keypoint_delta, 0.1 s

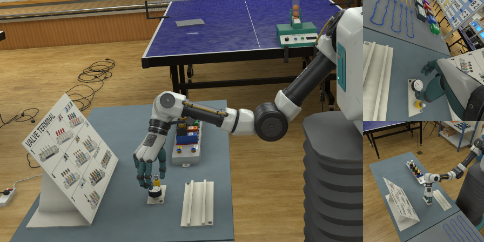R -141 725 1396, 0 100 0, -56 0 -83, 54, tips 15 12 125, 24 81 125, 6 82 125, -10 41 66, -21 39 59. Base. Camera 795, -3 36 93, 100 9 0

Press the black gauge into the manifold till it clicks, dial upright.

R500501500503499503497499496t500500500i500500500r500500499l500500500 B500500500
